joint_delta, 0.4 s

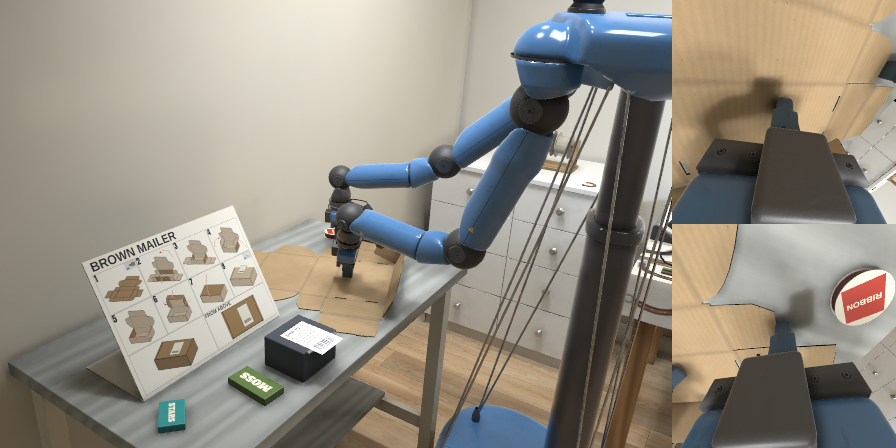R joints -9 41 41 0 -82 -9, 642 -132 812, -1 -1 -100, 29 -96 0, 0. L joints -11 13 83 19 -84 22, 539 49 816, 15 -36 -92, 16 -91 38, 0. Torso joints 703. Base. Camera -23 1484 1590, 36 -85 -38, -92 -40 3

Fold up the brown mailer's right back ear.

R503366728523550495500 L498502472497520494501 T499 B500500499
